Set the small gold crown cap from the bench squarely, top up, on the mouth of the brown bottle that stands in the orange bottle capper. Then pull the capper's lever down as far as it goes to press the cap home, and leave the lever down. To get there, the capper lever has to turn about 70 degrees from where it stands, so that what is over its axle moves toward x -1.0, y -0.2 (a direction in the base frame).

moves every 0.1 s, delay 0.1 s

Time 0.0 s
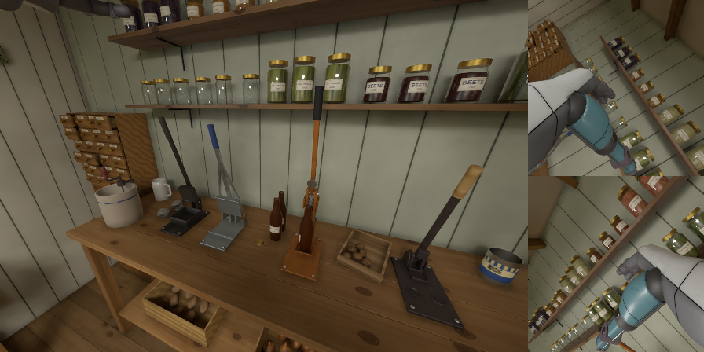C521 R610460313424501565561465572119t521486652i530630654m506630655e645583234 L448459342568487572573509433119t521513652i530370654m506370654e350545308

hold
Ri499500500m500498500
Ri497500500m500476498
R500500500i494500500m501446482
Ri493500499m502433454
Rm502451448
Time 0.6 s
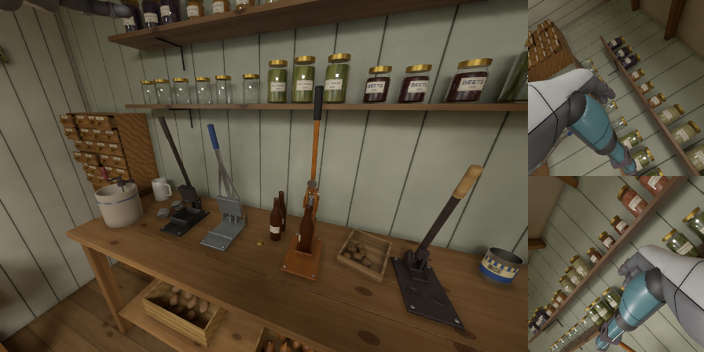C521 R610460313424501565561465572102t521486652i525629653m506589645e645583234 L448459342568487572573509433119t521513652i530370654m506370654e350545308

Rm502479463
hold
Rm501498492
Ri499499500m500500494
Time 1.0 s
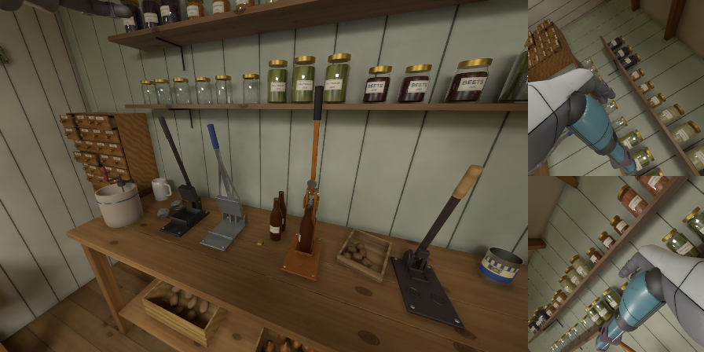C521 R610460313424501565561465571083t521486652i522625654m509554597e645583234 L448459342568487572573509433119t521513652i530370654m506370654e350545308

R496504503500500498500t500503501i499496500
R490511509499499495500t500507501i500493500
R481520516499498491500t500510501i500493499
R474527522498497488500t500511501i500493499
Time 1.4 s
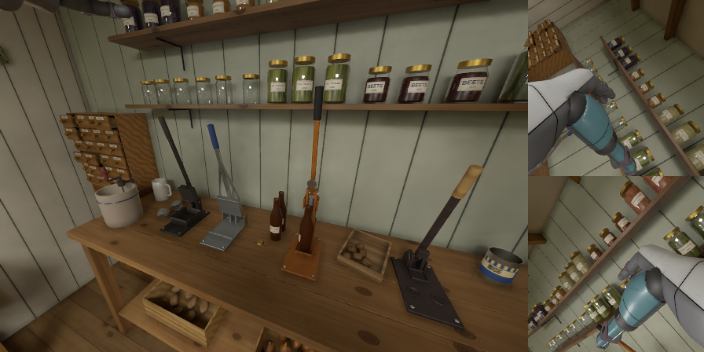C521 R608463316424505564558463572074t522491653i521617656m508555593e645583235 L448459342568487572573509433119t521513652i530370654m506370654e350545308

R469532526498497486500t500510500i500493499
R467533526498496484500t500510500i500492500
R467533526498496484500t500511500i500490496
R467533526498497484500t500510499i501489491
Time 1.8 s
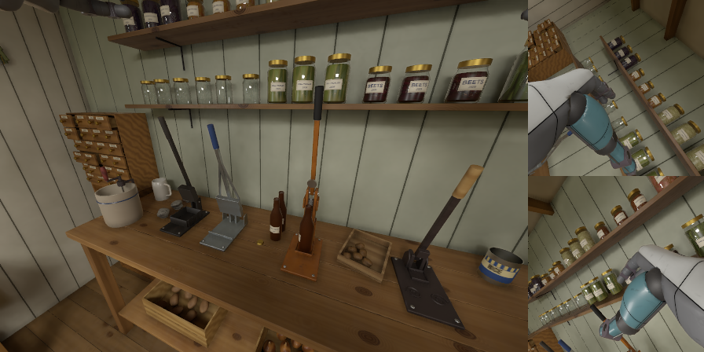C522 R594477326423523560546453576056t522504653i522607655m508555593e642587237 L448459342568487572573509433119t521513652i530370654m506370654e350545308

R467534527498497484500t500510493i502490485
R466534527498496484500t501510486i502493486
R466534527498496485500t502510483i501497492
R466533526498497485500t502505489i501498495
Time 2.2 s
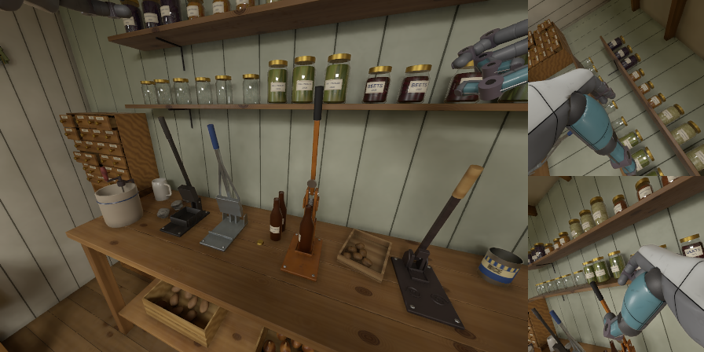C521 R580492337428542556530446579035t523519644i524594638m508555593e640588241 L448459342568487572573509433119t521513652i530370654m506370654e350545308

R466533526497497484500t500503496i500499500
R466533526497497484500t500503499i500497499m500500498
R466534526498497484500t500501498i500499499m500499500
R466534527498496484500t500500501i500499500
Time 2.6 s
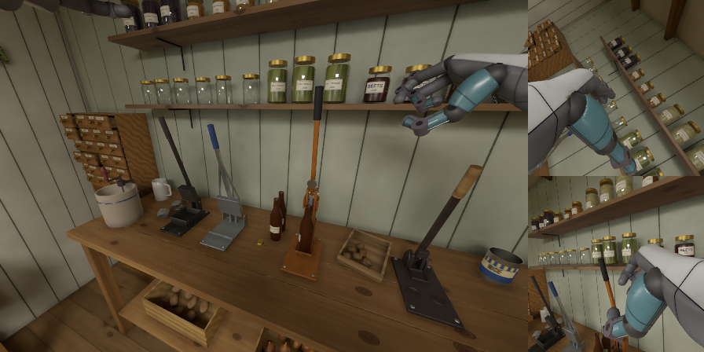C521 R566508348437559551514444582029t523524636i524592636m508555592e637587247 L448459342568487572573509433119t521513652i530370654m506370654e350545308

R466534527498496484500t501504500i501496499m500500498
R466534527498497485500t500500498i500501500m500501500
R465534526498497485500m500500501
R465534526498497484500
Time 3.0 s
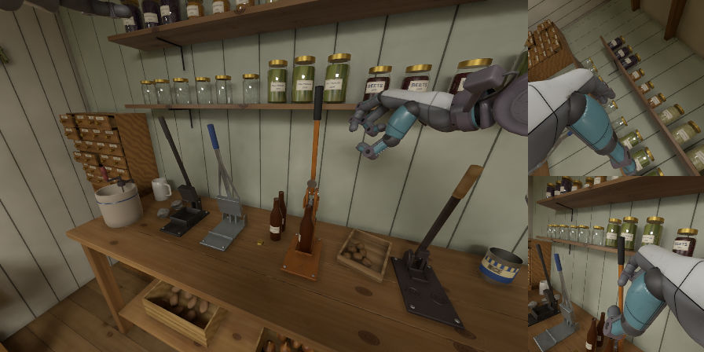C521 R552523359450573546496445584027t524525635i525590635m508555592e632585255 L448459342568487572573509433119t521513652i530370654m506370654e350545308

R465534526498497484500
R464534526499497484500
R465535527499497485500
R465535527498497485500
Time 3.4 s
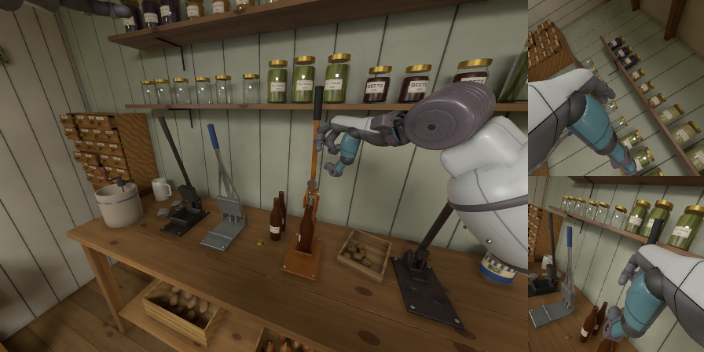C521 R537538370466584542480450584029t524524633i525592636m508554593e625582264 L448459342568487572573509433119t521513652i530370654m506370654e350545308

R465535526498497484500
R464534526498496484500
R464534526498496484500
R464535526498497485500
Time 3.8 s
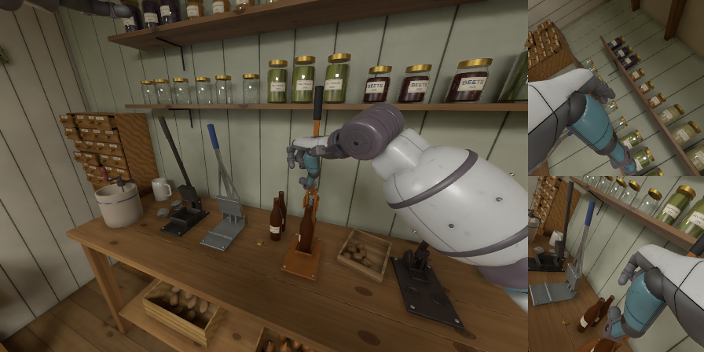C521 R523553381485591538464459584029t524524633i525592636m508554593e616579275 L448459342568487572573509433119t521513652i530370654m506370654e350545308

R464535526499497485500
R464536527499497484500
R465536527498497485500
R466537527498497486500e466489522
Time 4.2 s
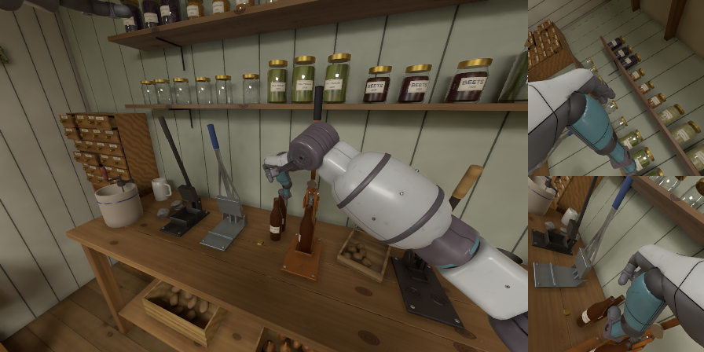C521 R509569392505594535452471583029t524524633i525592636m508554593e603575285 L448459342568487572573509433119t521513652i530370654m506370654e350545308

R468539527498497488500e471480520
R472541527497498490500e477467517
R479543527496499493500e479461515
R485544528495500496500e478463513
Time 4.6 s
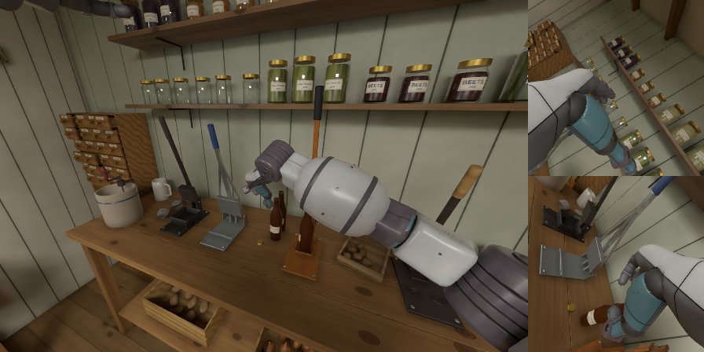C521 R497586403520593531446484582029t524524633i525592636m508554593e590566294 L448459342568487572573509433119t521513652i530370654m506370654e350545308

R491546529494501499500e474482512
R497547529494501502500e474506510
R501549528493502505500e475521507
R505550527492503506500
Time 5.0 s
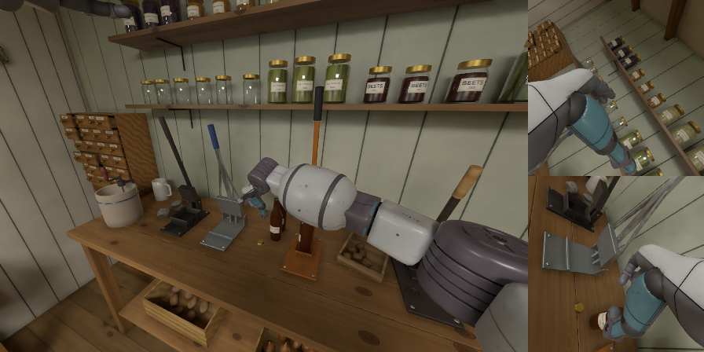C521 R494606414522595522446493584029t524524633i525592636m508554593e579558299 L448459342568487572573509433119t521513652i530370654m506370654e350545308

R506548526493504507500
R506547525493504507500
R504539521495503506500
R503529515496502504500
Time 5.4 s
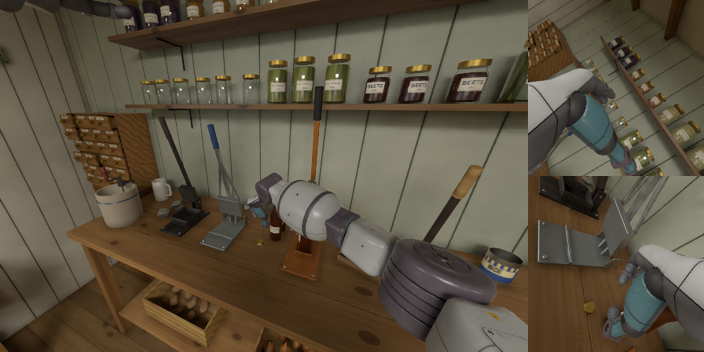C521 R496626425515598509451499587029t524524633i525592636m508554593e566569302 L448459343568487572573509433119t521513652i530370654m506370654e350545308

R502517509
R501507503500501501500
hold
hold
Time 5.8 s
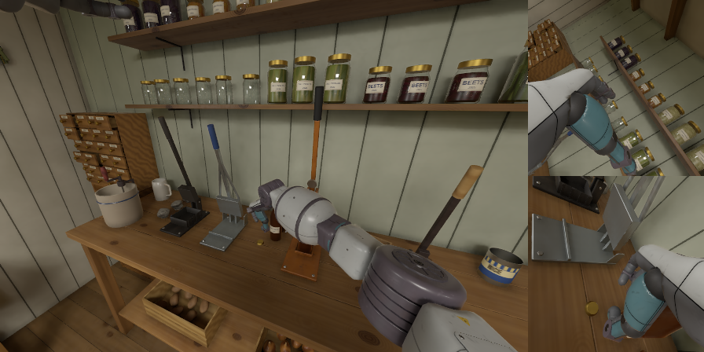C522 R496632428512599507452500588029t524524633i525592636m508554593e559574302 L448460343568487572573509433119t521513652i530370654m506370654e350545308

R500502500
R500509500
R499519499e499507499
R498529497e498512498
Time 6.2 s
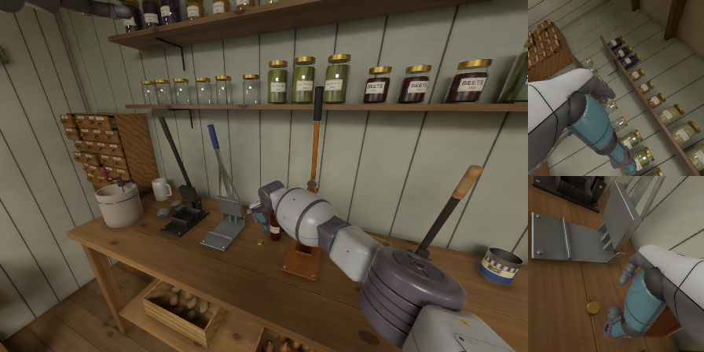C521 R496635428512599507452500588029t524524633i525592636m508554593e559574302 L448460343568487572573509433119t521513652i530370654m506370654e350545309

R498534497e497516497
R499530497
R499521498
R499510499
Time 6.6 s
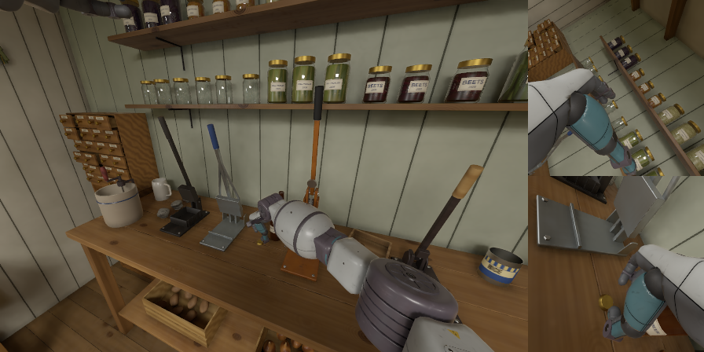C522 R496647426512599507452500588029t524524633i525592636m508554593e558580301 L448459342568487572573509433119t521513652i530370654m506370654e350545308

hold
hold
hold
R500507500
R500514500
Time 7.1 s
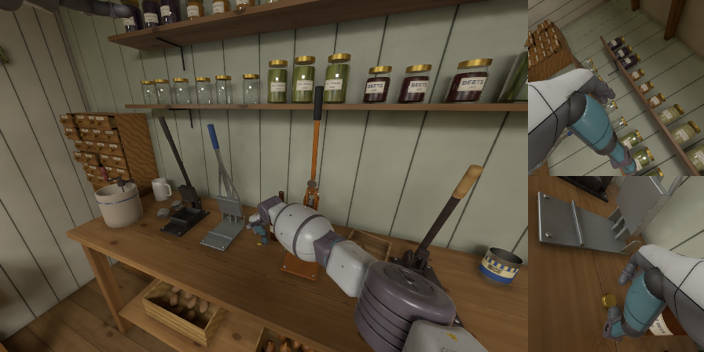C521 R495648426512599507452500588029t524524633i525592636m508554593e557581301 L448459342568487572573509433119t521513652i530370654m506370654e350545308

R500515499
R500512500
R500509500
R499507500
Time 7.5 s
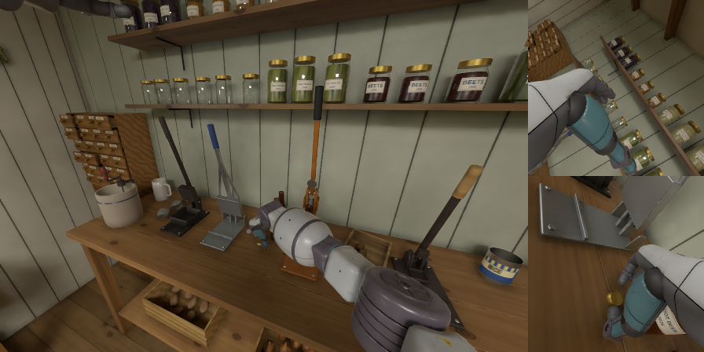C522 R495654426512599507452500588029t524524633i525592636m508554593e556584300 L448459342568487572573509433119t521513652i530370654m506370654e350545308

R500504500
hold
hold
R500501500t500501500i500498500
R501500499t501505500i501495500
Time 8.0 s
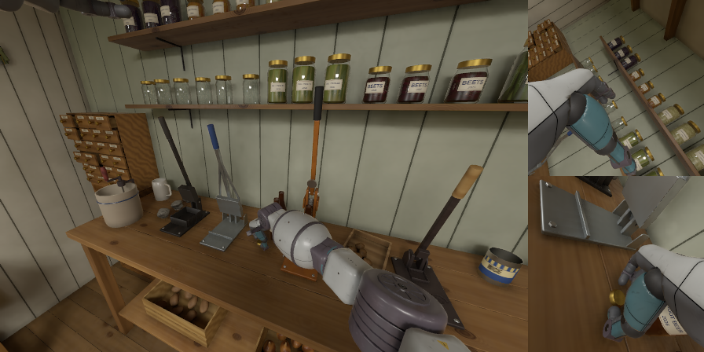C521 R495655426512599507452499588029t524524633i524592635m508554593e555585300 L448459342568487572573510433119t521513652i530370654m506370654e350545308

hold
R501500499t500504500i500495500
Rt500503500i500495500
Rt500503500i501495500
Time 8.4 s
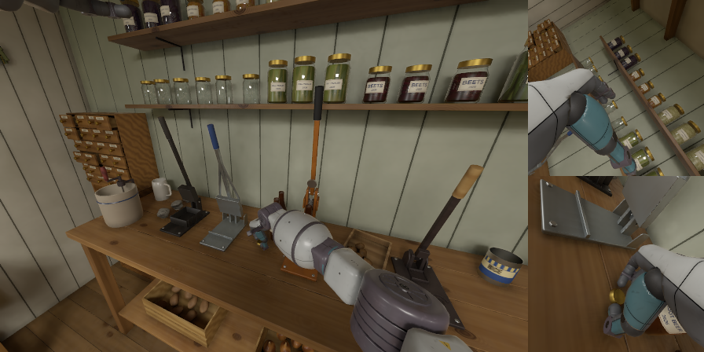C521 R496655426512599507452500588021t524529633i525586635m508554593e556585300 L448459342568487572573509432119t521513652i530370654m506370654e350545308

Rt500503500i501495500
Rt500503500i501495500
Rt500499500i500498500
Rt500500499i500499499m500500499
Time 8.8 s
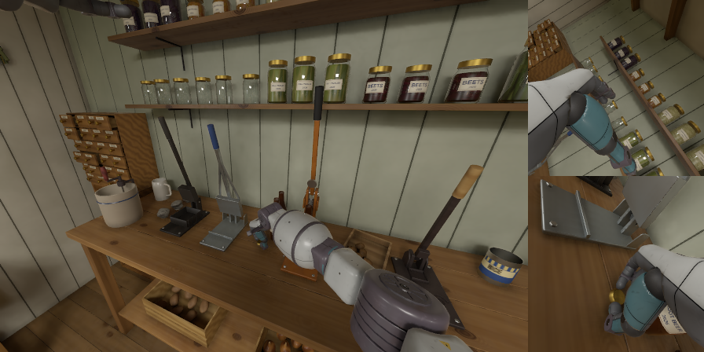C521 R495655426512599507452500588016t524531634i526581636m508554593e556585300 L448459342568487572573509433119t521513652i530370654m506370654e350545308

Rt500502498i500498498m500499496
Ri500498499
Rt500504499i500497499m500500496
Rm500500496
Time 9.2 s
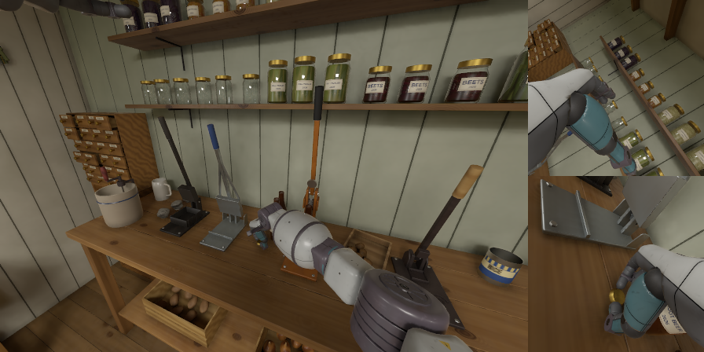C521 R495655426512599507452500588015t524531633i526581635m508553590e556585300 L448459342568487572573509433119t521513652i530370654m506370654e350545308

Rt500502500i500497500m500500496
Rt500501499m500500496
R500499500m500501498 L500501502t500499501i500501501m500502500
R500494500 L499504509500502502500t500495501i500505501m500505500
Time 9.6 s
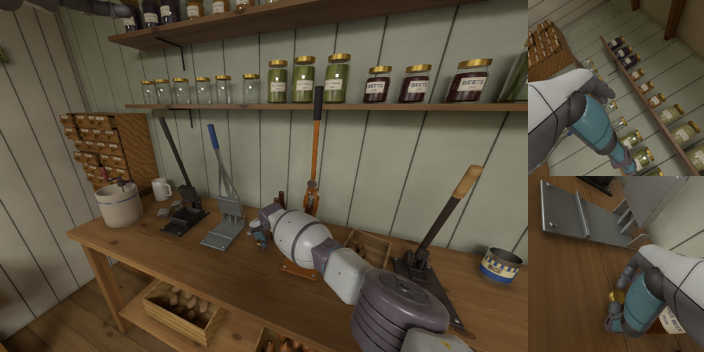C521 R495655426512599507452500588015t524532634i526581635m508554585e556585300 L448459342568487572573510433119t521514652i530370654m506370654e350545308

R500487500 L497509518500504503500t500492501i500508501m500508500
R500481498 L495514531499506505500t500489501i500509500m500510500
R500476495500499499500e516485501 L494519540499507506500t500489501i500505499m500511500
R501468486502497496500 L493521544500508507500i500503498m500511500
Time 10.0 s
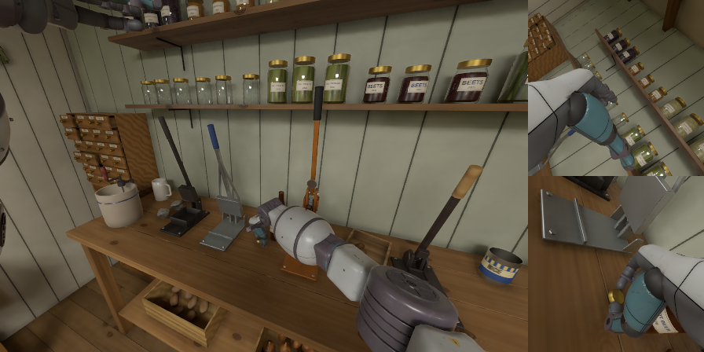C521 R495649425512599507452500588015t525532633i526581636m508554584e558583300 L446464352573492567568513428103t521505653i530383657m506380654e357558318

R501460476504495493500 L494521544500508507500t500496499i500504499m500511500
R502456470505494492500t500502499i501496498 L496521544499509508500t500498498i500507499m500505500
R502454468505494492500t500503499e536473494 L498521544499509509500t500495499i500509500m500505500e517537502
R503456468504494492500i501495498m500500499e533471494 L504521545499510509500t500492500i500504500m500504500e511526499
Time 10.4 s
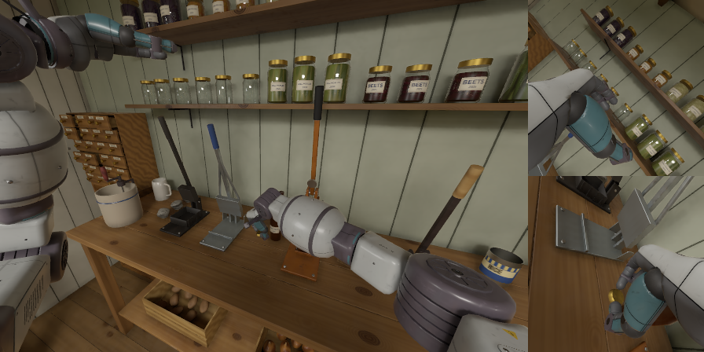C521 R496632415521597515446498584015t525532633i526581636m508554584e572575299 L445474370582502557555519419086t521497653i530389655m506391654e370583326

R505456470504494493500m500500498e530470494 L512520545499510509500t500496500i500504500
R511457473503494493500t500503499m500501497 L524518541499511509500t500501500i501500500m499500500
R517455476503493494500i500498500 L534514534499511510500t500496500i500504500m500502500
R522455478503492494500t500501501i500499502m500500510 L543509525499510509500t500500499i500501500m500501500
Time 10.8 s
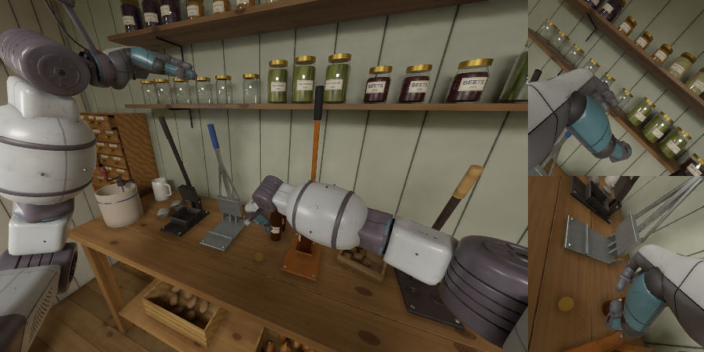C522 R500614403529592524438499579010t525536632i527576634m508555582e587563296 L452483388589515543539525411078t521493653i530393655m505394654e374590326

R526456480503492495500t499504501i500497501e532472485 L547505517499509508500t500499500m500501500
R529458484503493496500i500496501e532473483 L549503512500508507500t500499500
R522472491501495498500t499505500i500495500m500500503 L533501507500505505500
R509490497500498499500t500504500i500495500
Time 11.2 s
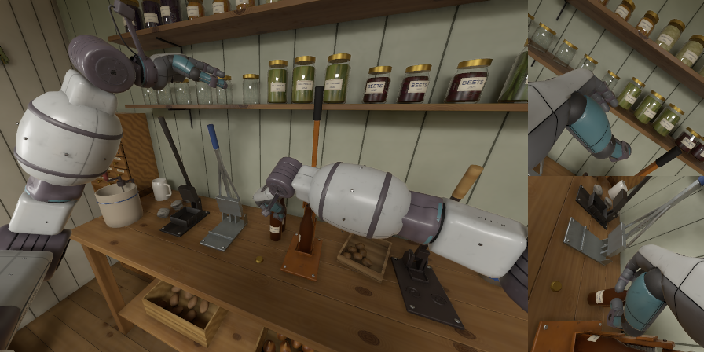C521 R511596396532589533430499572004t524539633i527573635m508555592e600552290 L471485395591526531523528407075t521490653i530395655m506395654e371579328

Rt500504500i500495500
Rt500504500i500495500 L497500500
Rt500504500i500496500
Rt500504500i500497500
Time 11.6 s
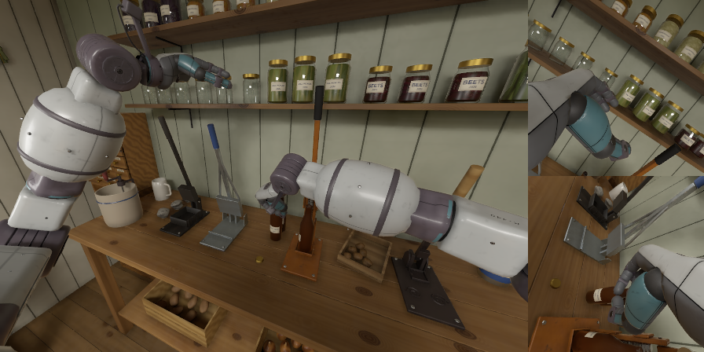C522 R512595396532589533430499571000t524544633i527567636m509554593e602551288 L472485395591527530523528407074t521489653i530395655m505395654e371576328

Rt500502500i500501500 L502499499
R498505500499500501500t500498500i499508500 L500500500
R495512502498500502500t501493500i499511500
R492521503497500503500t500490500i498512500
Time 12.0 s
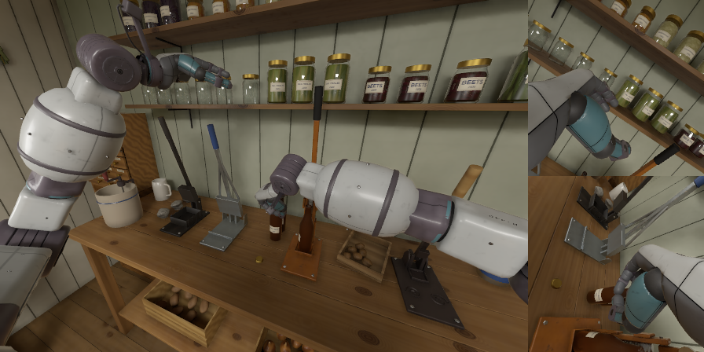C521 R511597396531589532430499571000t524545633i527570636m509554593e602551289 L472485395591527530523528407074t521489653i530395655m505395654e370576329

R490526503496500505500t500489501i498511499
R489530503495501506500t500489501i499511499
R489531504494501505500t500490501i498511500e489518505
R489531504494500505500t500491499i499509500e490517504
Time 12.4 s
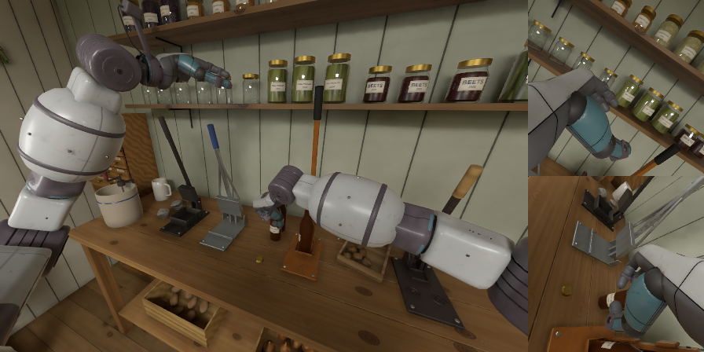C521 R506608397525593526430499572017t524532634i525585635m509554593e599559290 L472485395591527530523528407074t521489653i530395655m505395654e370576328

R488530504495500505500t500494499e490519503
R489531503495501506500e490522503
R489531503495501506500e490521502
R489531503495500506500t500499500
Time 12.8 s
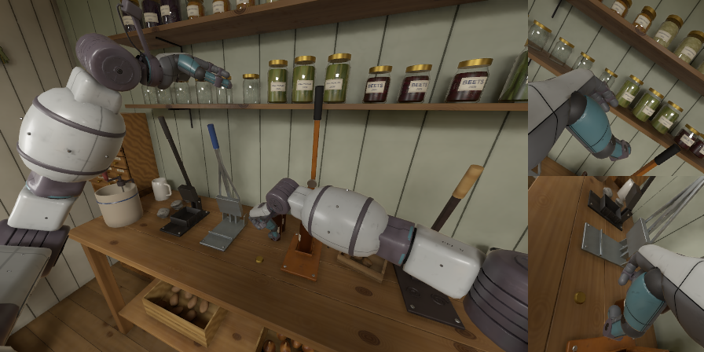C521 R501623398517597516431500572028t524525633i525592635m509554593e593569292 L472485395591527530523528407074t521489653i530395655m505395654e370576328

R489529504495500505500
R490526503496500505500
R492520502497500504500
R496512501
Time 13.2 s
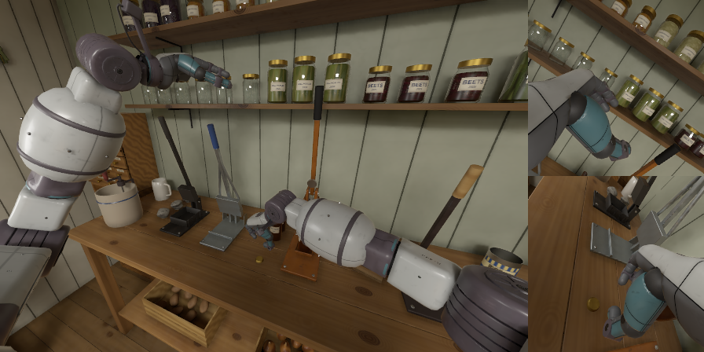C522 R497633399511599511431500572028t524524633i525592635m509554593e589575293 L472485395591527530523528407074t521489653i530395655m505395654e370576328

R499505500
hold
hold
R500501500
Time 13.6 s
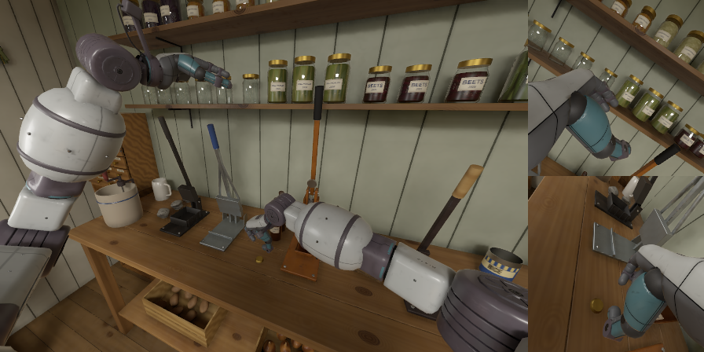C521 R496635399510599510431500572028t524524633i525592635m509554593e587578293 L472485395591527530523528407074t521489653i530395655m505395654e370576328

R500508501
R500517501
R499526500e497511499
R499529500e496512498
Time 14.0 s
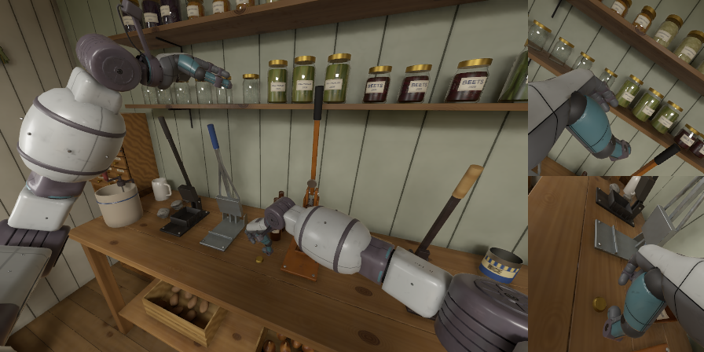C521 R496640399510599510431500572028t524524633i525592635m509554593e587580293 L472485395591527530523528407074t521489653i530395655m505395654e370576328

R500526500e496512498
R500519500
R499510500
hold
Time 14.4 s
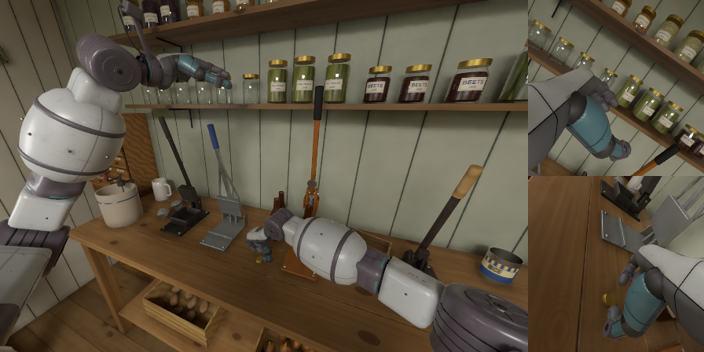C521 R496650399510599510431500572028t524524633i525592635m508554593e585584292 L472485395591527530523528407074t521489653i530395655m505395654e370576328

hold
hold
R500505497
R499509495
R499510496
